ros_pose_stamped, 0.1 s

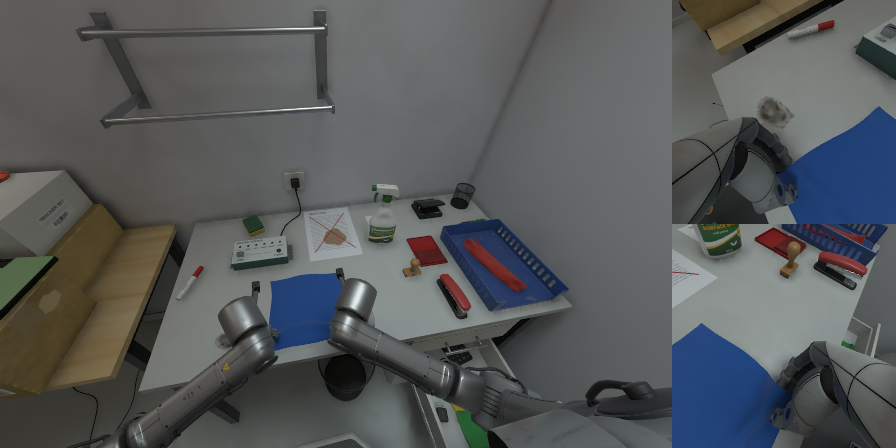R 456 -104 766, 15 52 -84, 8 -86 -51, 26, tips 15 29 135, 25 71 135, 6 72 135, -11 72 131. L 458 111 767, 15 -52 -84, -10 -85 51, 26, tips 15 -29 134, 25 -72 136, 6 -72 136, -11 -72 131. Base. Head -11 43. Camera 135 -16 1477, 72 -15 -68, -20 -98 0
right_pose: {position: {x: 0.4555, y: -0.1041, z: 0.7660}, orientation: {x: -0.960, y: -0.018, z: -0.084, w: 0.267}}
right_gripper: {position: 0.0262}
right_thumb: {thumb_x: 0.0150, thumb_y: 0.0292, thumb_z: 0.1345}
right_index: {index_x: 0.0250, index_y: 0.0713, index_z: 0.1353}
right_middle: {middle_x: 0.0064, middle_y: 0.0720, middle_z: 0.1351}
right_ring: {ring_x: -0.0112, ring_y: 0.0720, ring_z: 0.1314}
left_pose: {position: {x: 0.4577, y: 0.1108, z: 0.7668}, orientation: {x: 0.959, y: -0.028, z: 0.084, w: 0.269}}
left_gripper: {position: 0.0265}
left_thumb: {thumb_x: 0.0151, thumb_y: -0.0295, thumb_z: 0.1343}
left_index: {index_x: 0.0249, index_y: -0.0722, index_z: 0.1358}
left_middle: {middle_x: 0.0065, middle_y: -0.0721, middle_z: 0.1356}
left_ring: {ring_x: -0.0111, ring_y: -0.0720, ring_z: 0.1313}
base: {forward: 0.0000, left: 0.0000, turn_left: 0.000}
head: {pan: -0.200, tilt: 0.749}

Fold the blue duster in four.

right_pose: {position: {x: 0.4548, y: -0.1100, z: 0.7661}, orientation: {x: -0.977, y: -0.011, z: -0.084, w: 0.197}}
right_gripper: {position: 0.0261}
right_thumb: {thumb_x: 0.0151, thumb_y: 0.0293, thumb_z: 0.1345}
right_ring: {ring_x: -0.0111, ring_y: 0.0721, ring_z: 0.1315}
left_pose: {position: {x: 0.4576, y: 0.1175, z: 0.7668}, orientation: {x: 0.976, y: -0.021, z: 0.085, w: 0.200}}
left_gripper: {position: 0.0268}
left_thumb: {thumb_x: 0.0153, thumb_y: -0.0295, thumb_z: 0.1343}
left_index: {index_x: 0.0250, index_y: -0.0714, index_z: 0.1360}
